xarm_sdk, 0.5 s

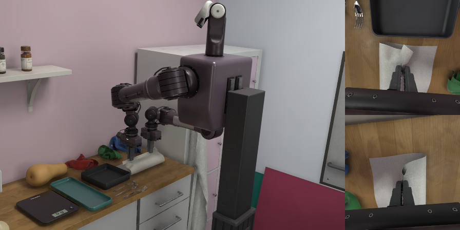R 520 -165 954, 0 1 -100, -100 1 0, 2. L 518 -15 955, 0 0 -100, 100 0 0, 6. Base. Camera -764 1255 1708, 60 -75 -27, -77 -64 6
right.set_servo_cartesian([519.5, -164.8, 954.2, 179.8, 0.4, -90.4])
right.set_gripper_position(15)
left.set_servo_cartesian([518.3, -15.4, 954.6, 179.8, 0.1, 89.9])
left.set_gripper_position(45)
base.move(0.0, 0.0, 0.0)

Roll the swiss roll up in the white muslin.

right.set_servo_cartesian([532.3, -164.8, 945.5, 179.9, 0.3, -90.3])
right.set_gripper_position(23)
left.set_servo_cartesian([529.8, -14.7, 946.0, 179.7, 0.1, 89.9])
left.set_gripper_position(39)
base.move(0.1, -0.2, 0.0)
